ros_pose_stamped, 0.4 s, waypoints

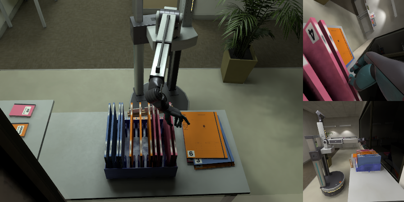R 802 -188 275, 40 -5 -92, -2 100 -6, 10, tips 17 41 118, 21 64 123, 4 68 123, -15 127 106, -27 74 108. Base. Camera 1499 -520 1359, -62 18 -76, 24 97 3
pose: {position: {x: 0.8016, y: -0.1882, z: 0.2747}, orientation: {x: -0.015, y: 0.979, z: -0.028, w: 0.202}}
gripper: {position: 0.0104}
thumb: {thumb_x: 0.0168, thumb_y: 0.0406, thumb_z: 0.1184}
index: {index_x: 0.0208, index_y: 0.0637, index_z: 0.1229}
middle: {middle_x: 0.0042, middle_y: 0.0683, middle_z: 0.1227}
ring: {ring_x: -0.0153, ring_y: 0.1273, ring_z: 0.1064}
little: {little_x: -0.0271, little_y: 0.0737, little_z: 0.1075}
base: {forward: 0.0000, left: 0.0000, turn_left: 0.000}

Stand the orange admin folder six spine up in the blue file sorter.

pose: {position: {x: 0.8173, y: -0.1254, z: 0.2848}, orientation: {x: -0.022, y: 0.974, z: -0.014, w: 0.224}}
gripper: {position: 0.0159}
thumb: {thumb_x: 0.0158, thumb_y: 0.0338, thumb_z: 0.1198}
index: {index_x: 0.0207, index_y: 0.0578, index_z: 0.1218}
middle: {middle_x: 0.0044, middle_y: 0.0638, middle_z: 0.1217}
ring: {ring_x: -0.0128, ring_y: 0.0861, ring_z: 0.1190}
little: {little_x: -0.0273, little_y: 0.0629, little_z: 0.1075}
